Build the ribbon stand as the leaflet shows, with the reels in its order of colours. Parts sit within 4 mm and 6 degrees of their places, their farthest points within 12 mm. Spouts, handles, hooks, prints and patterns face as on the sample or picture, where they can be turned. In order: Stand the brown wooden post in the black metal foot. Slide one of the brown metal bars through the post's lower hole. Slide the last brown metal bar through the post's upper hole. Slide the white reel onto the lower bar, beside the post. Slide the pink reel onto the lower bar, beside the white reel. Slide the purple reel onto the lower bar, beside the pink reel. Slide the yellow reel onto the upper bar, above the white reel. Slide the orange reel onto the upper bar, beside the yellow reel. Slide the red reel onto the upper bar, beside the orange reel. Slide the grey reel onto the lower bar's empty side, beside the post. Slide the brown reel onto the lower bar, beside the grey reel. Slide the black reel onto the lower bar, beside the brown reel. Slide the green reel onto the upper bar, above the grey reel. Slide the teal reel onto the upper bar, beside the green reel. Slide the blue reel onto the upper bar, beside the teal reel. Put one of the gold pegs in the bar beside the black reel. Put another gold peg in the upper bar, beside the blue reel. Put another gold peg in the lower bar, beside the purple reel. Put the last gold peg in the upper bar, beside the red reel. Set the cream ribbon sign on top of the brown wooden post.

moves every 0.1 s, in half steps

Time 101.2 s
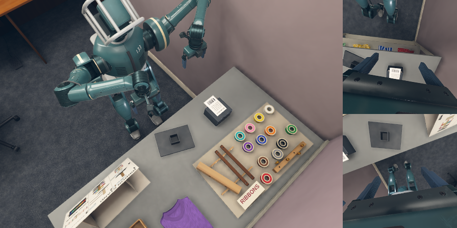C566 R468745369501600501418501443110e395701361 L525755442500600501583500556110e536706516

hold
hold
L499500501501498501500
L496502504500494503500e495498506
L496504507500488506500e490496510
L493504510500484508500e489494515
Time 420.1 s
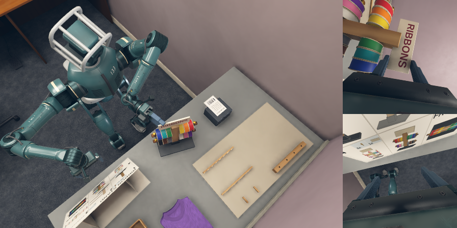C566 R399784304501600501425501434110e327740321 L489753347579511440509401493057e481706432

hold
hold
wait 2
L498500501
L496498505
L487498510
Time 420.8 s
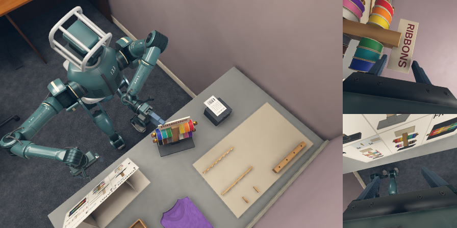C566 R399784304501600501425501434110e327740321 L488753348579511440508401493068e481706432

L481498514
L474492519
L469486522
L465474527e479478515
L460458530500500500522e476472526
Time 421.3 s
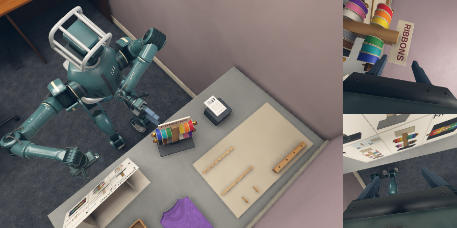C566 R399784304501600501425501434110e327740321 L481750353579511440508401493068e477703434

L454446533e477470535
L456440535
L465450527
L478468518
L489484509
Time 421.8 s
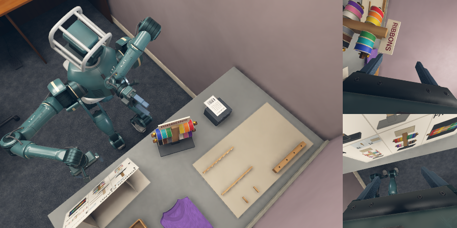C566 R399784304501600501425501434110e327740321 L471737361579511440508401493090e473697443

L495492503
hold
hold
hold
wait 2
L508494497
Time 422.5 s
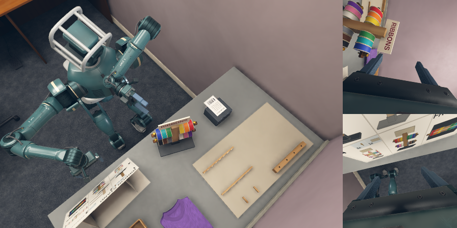C566 R399784304501600501425501434110e327740321 L470736361579511439508401493090e472696443

L516486492
L530476488
L543464483
L559458478
L569458474e526508524
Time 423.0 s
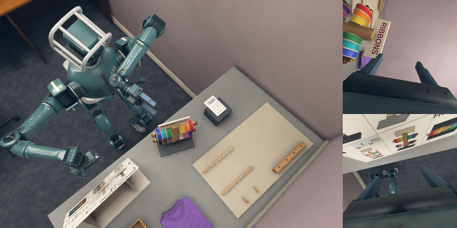C566 R399784304501600501425501434110e327740321 L482727357579511440509401493090e478698448

L575474473e527512516
L575492473499500498500e530518507
L575510473e532524499
L569520474e529524494
L547518480
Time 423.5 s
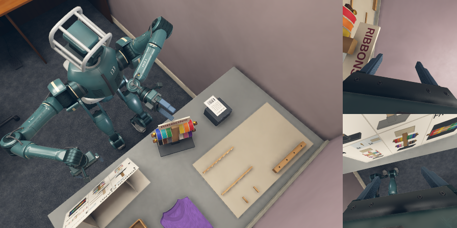C566 R399784304501600501425501434110e327740321 L501728349579511440508401493090e486703449

L527510490
L511506495
L503502498
hold
L500500500
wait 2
L500502500
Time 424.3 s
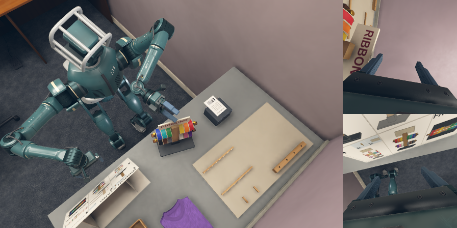C566 R399784304501600501425501434110e327740321 L503729348579510439508401493090e488704448

L500506500
L500508500
L500510500
L499510498
L499510498
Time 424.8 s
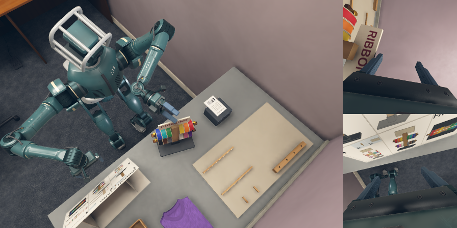C566 R399784304501600501425501434110e327740321 L503731348579510439508401493090e488705448

L500510500
L500508500
L500506500
L500506500
L500506500
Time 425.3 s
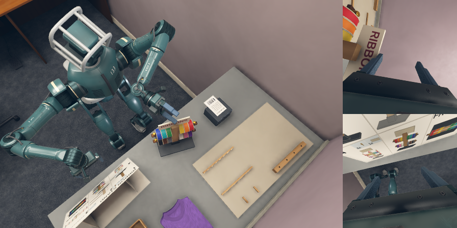C566 R399784304501600501425501434110e327740321 L503733348579510439508401494089e488706447

L500506500
L500508500
hold
hold
L502508499
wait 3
L502510499
hold
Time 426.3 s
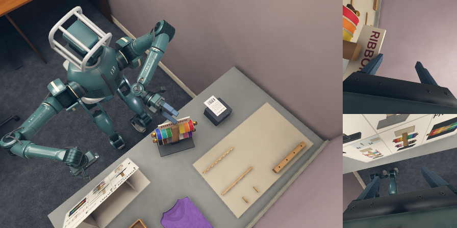C566 R399784304501600501425501434110e327740321 L503733348579509439507400494089e489706447

L502514499
hold
L502516499
L502518499
hold
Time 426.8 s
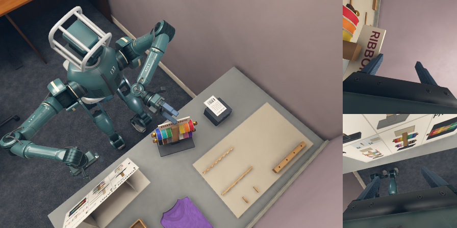C566 R399783304501600501425501434110e327740321 L503733348579508439506400495088e489706446

L502516499
L502508499
L502496499
L502484499
L498470501e490488511
L487466510e486482516
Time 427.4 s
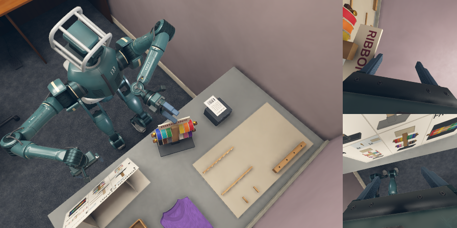C566 R399784304501600501425501434110e327740321 L503730348579510440508401493090e488705448

L476470517
L464472529
L454474536
L450476538
L454480536
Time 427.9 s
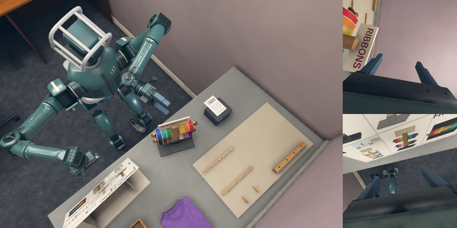C566 R399784304501600501425501434110e327740321 L493722356579510439508401493090e484700454

L466486526e499498510
L479492515e507504500
L493498507e506504499
L497498502
hold
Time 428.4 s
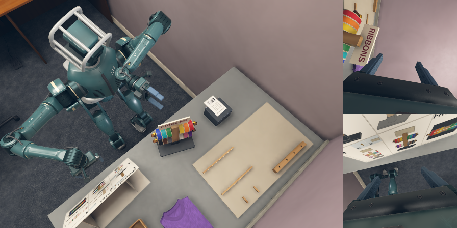C566 R399784304501600501425501434110e327740321 L488720360579510439508401493090e484700455

hold
hold
hold
hold
hold
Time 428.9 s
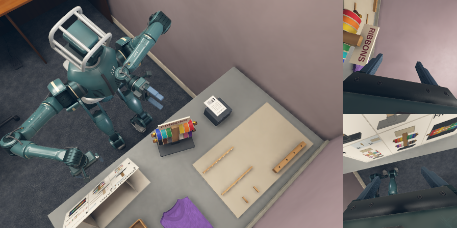C566 R399784304501600501425501434110e327740321 L487720360579510439508401493090e484700455

hold
hold
hold
hold
hold
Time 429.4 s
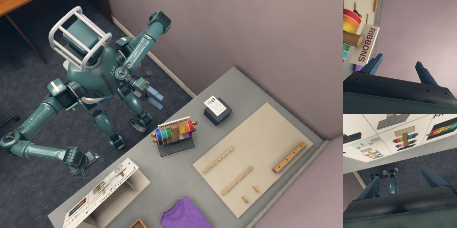C566 R399784304501600501425501434110e327740321 L487720360579510439508401493090e484700455

done
